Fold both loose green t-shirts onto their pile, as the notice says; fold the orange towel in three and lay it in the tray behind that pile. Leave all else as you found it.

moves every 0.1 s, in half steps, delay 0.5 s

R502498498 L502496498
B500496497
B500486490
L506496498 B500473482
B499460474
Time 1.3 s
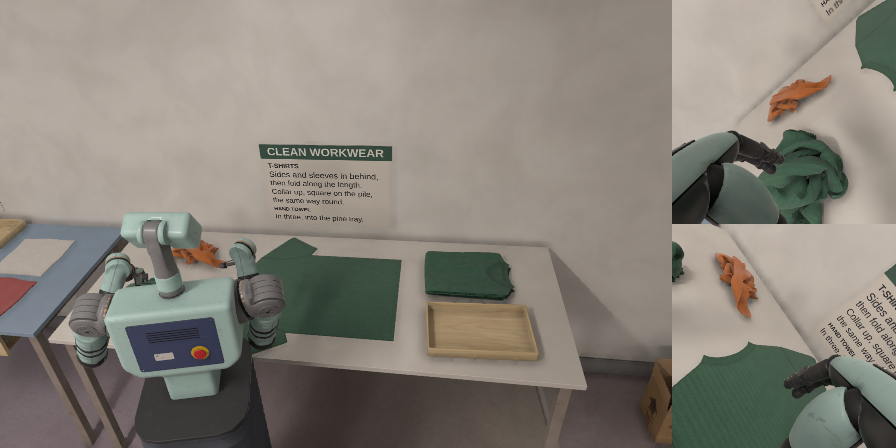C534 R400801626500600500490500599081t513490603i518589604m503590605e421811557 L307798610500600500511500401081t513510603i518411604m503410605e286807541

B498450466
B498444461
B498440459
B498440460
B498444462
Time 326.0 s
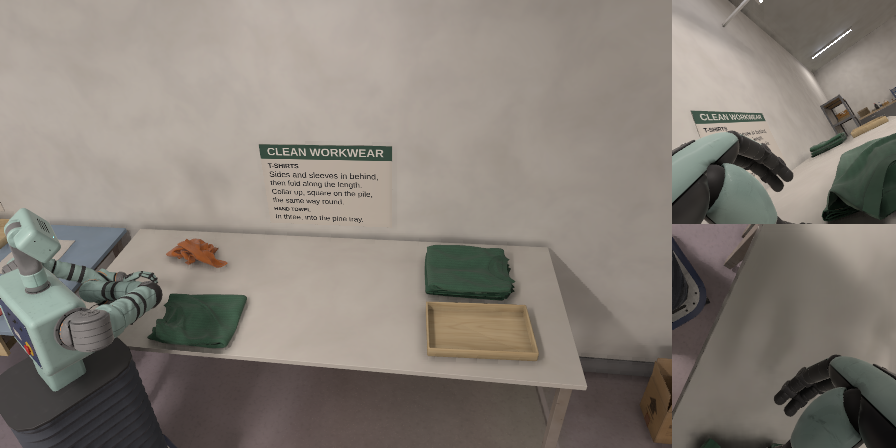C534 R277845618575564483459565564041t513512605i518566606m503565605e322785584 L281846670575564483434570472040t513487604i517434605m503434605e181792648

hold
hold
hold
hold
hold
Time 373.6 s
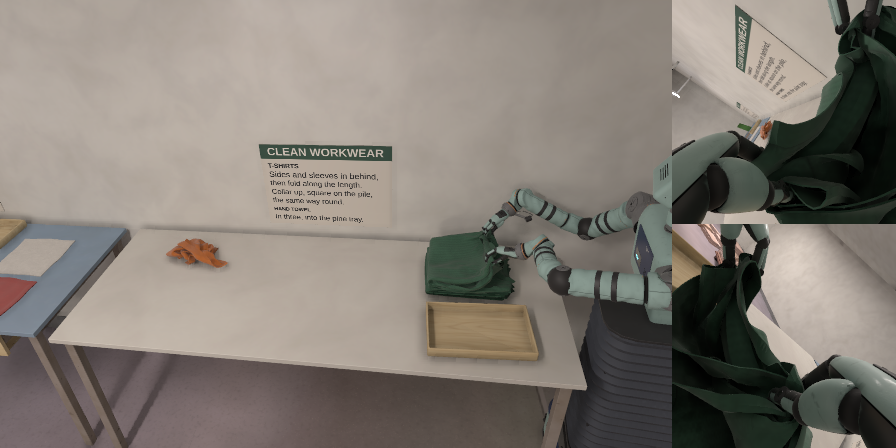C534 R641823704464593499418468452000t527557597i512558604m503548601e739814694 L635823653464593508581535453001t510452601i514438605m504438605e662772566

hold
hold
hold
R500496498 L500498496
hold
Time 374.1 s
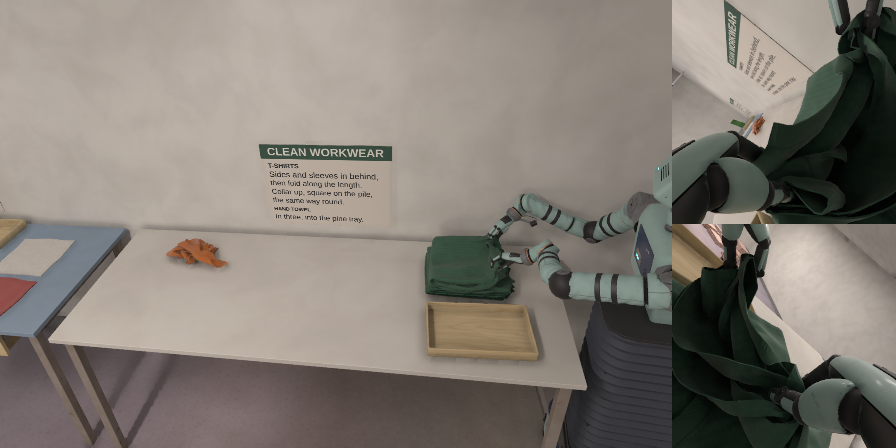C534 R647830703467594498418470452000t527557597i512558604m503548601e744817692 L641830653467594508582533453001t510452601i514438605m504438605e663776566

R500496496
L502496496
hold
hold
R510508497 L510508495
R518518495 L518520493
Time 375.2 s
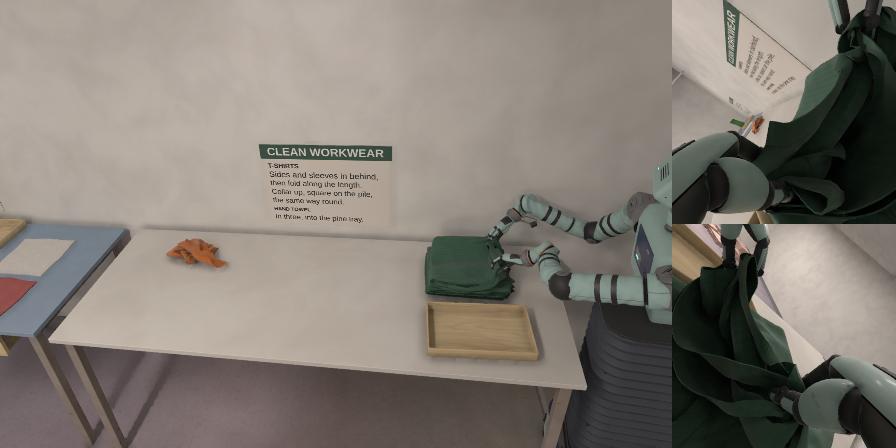C534 R648832703467594498418470452000t527557597i512558604m503548601e745818691 L643832652467594508582532453001t510452601i514438605m504438605e664778566

R506502496 L506502496
hold
hold
hold
Rt493520484
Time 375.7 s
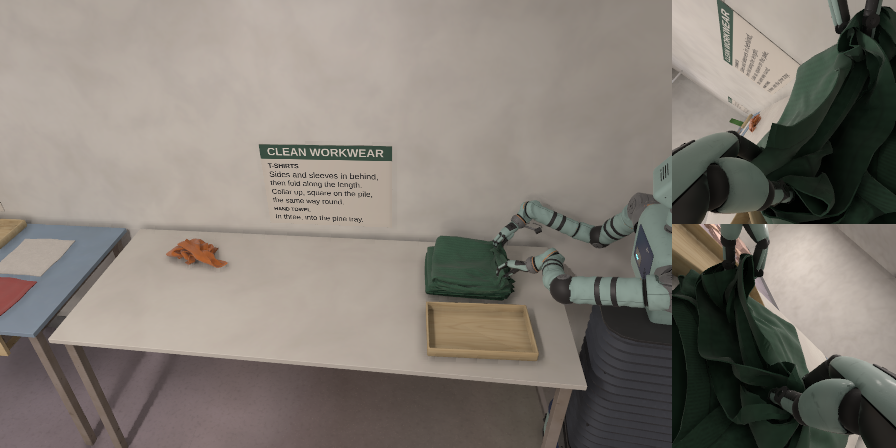C534 R653838702467594498418470452000t527557597i512558604m503548601e750821689 L647839651467594508582533453001t510452601i514438605m504438605e665782566

Rt491513491i504478493m500503502 Lt507476484i503523493m500510497
Rt488488505i504494500m500515504 Lt504502499i502508499m500499499
Rt486458509i504513502m500522505 Lt502532504i503488501m500487500
Rt486448508i504521501m500526503 Lt501543503i501482500m500483500
Rt486448502i505523500m501518501 Lt501546500i501479499m500484500
Rt493460494i503513499 Lt500528498i500490499m500493500
Rt497479495i501503499 Lt500512498i500498500
Rt501499500i500496500m500496499 Lt499502500
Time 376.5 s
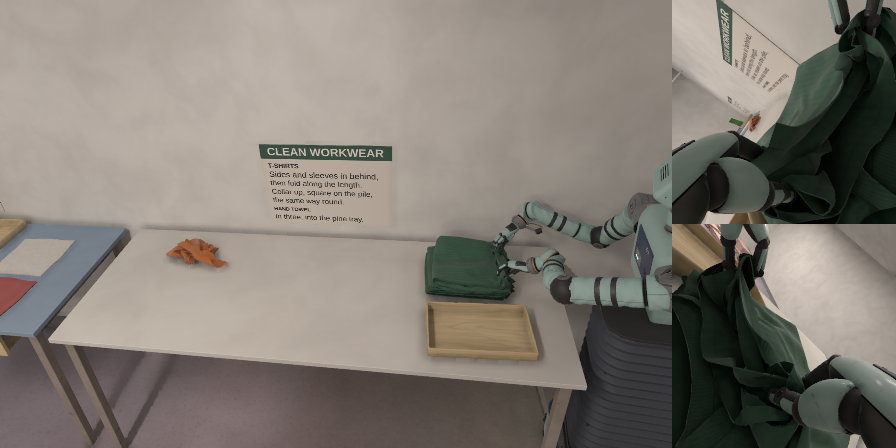C534 R653839702467594498418470452000t527553598i513558605m503556604e750821689 L647839651467594508582533453004t512455602i517440605m504437605e665782566

Rt502515504i499492501m500493500
Rt502508502i500499500m500501500
Ri500502500
hold
hold
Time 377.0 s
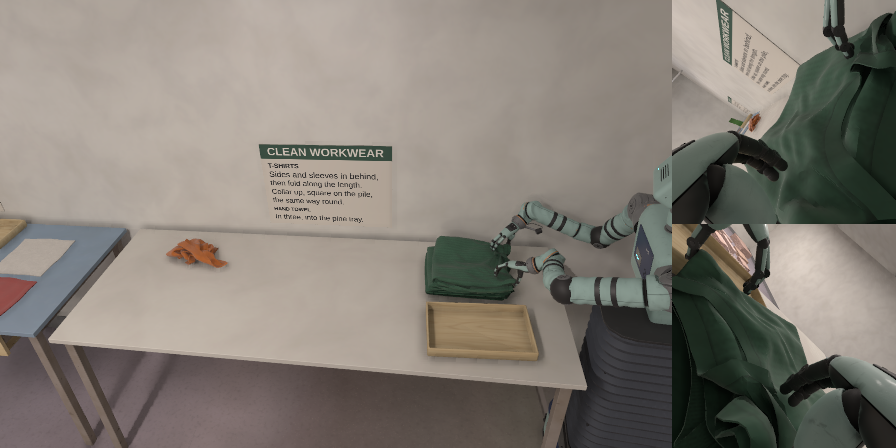C534 R653839702467594498418470452074t511492602i518580605m504578606e750821689 L647839651467594508582532453068t513501604i518420605m504421605e665782566

hold
hold
hold
R510492497 L512492497
R522488493500500498500 L522488493500500498500
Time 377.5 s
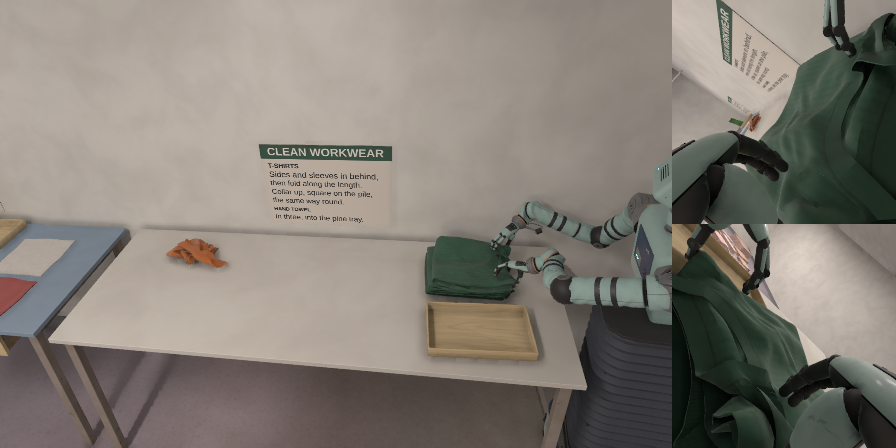C534 R653839702467594498418470452065t513500604i518578606m504578605e750821689 L647839651467594508582532453067t512501605i518421605m504421605e665782566

R526486493 L526486493
R526486493500500496500 L526486493498500496500
R526486493e514498501 L526488493e500494502
R524484493498500496500 L524484493500500496500
R521466491498500492500 L523464491500500492500
R519446487499500488500 L519446487499500488500
R517434485499500488500 L517436485499500488500
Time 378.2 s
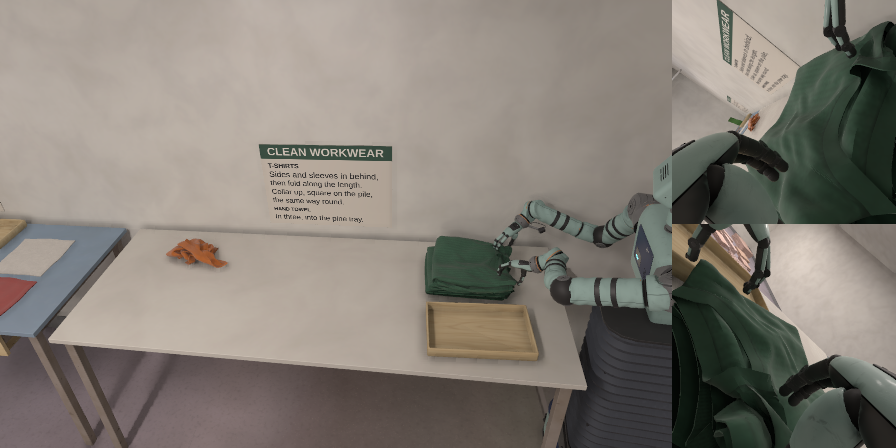C534 R657837701468595498417471452065t513500604i518578606m504578605e754821689 L651837650468594508583532453067t512500605i518421605m504421605e665782566

R513434483499500486500 L513436483497500486500e483468489
R501442480499506482500 L499442482493506484500
R489448477501512480500 L487448481489514481500
R483450475503514480500e458452534 L479452481489516479500
R481450475505514480500e452448531 L477452479489516479500
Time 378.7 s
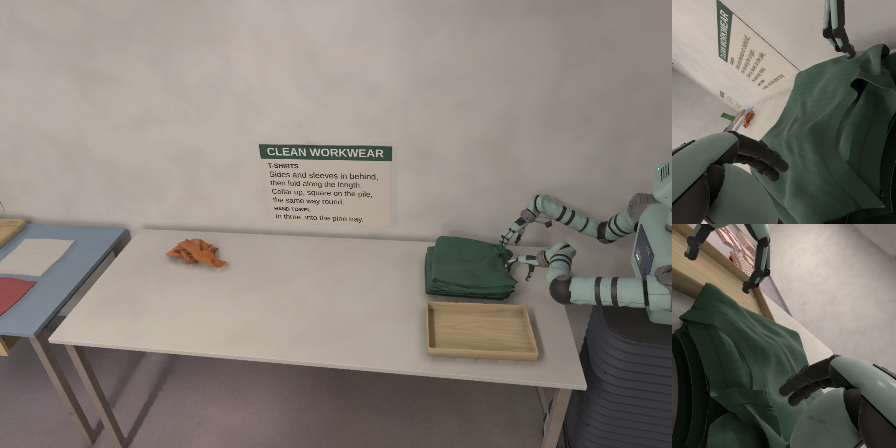C534 R663830699475597498415477452065t513500604i518578606m504578605e758817694 L657830649475596507584526453067t512500605i518421605m504421605e663780564

R483450475503514478500e450442531 L479450479489518481500
R485450475503514478500 L481450479489518481500
R483450477503514480500 L479450481489516481500
R485454479503514482500 L481456483489516481500
R493470486503508488500 L489472487495510488500
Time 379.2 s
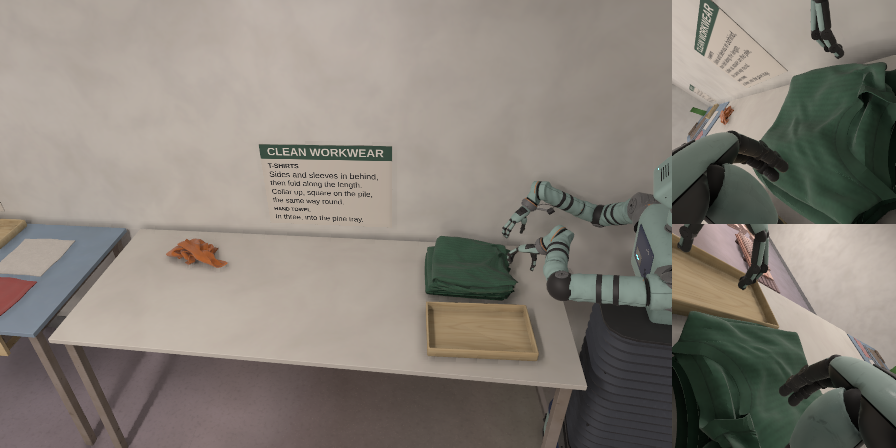C534 R662814694493600501409494460065t513500604i518578606m504578605e749802707 L656814644493600501582507443067t512500605i518421605m504421605e657769556

hold
L502496498
hold
hold
hold
